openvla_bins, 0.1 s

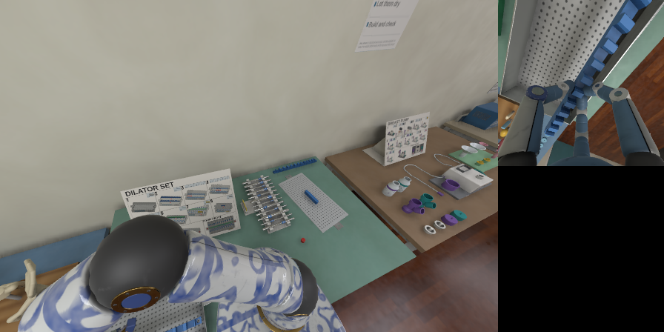R -335 506 439, 2 64 76, 36 71 -61, 11, tips 0 -19 147, 8 7 143, -9 7 143. Base. Camera 768, 0 -72 -70

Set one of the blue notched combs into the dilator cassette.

128 129 128 128 128 128 0 128 128 128 128 128 128 127 128 129 128 128 128
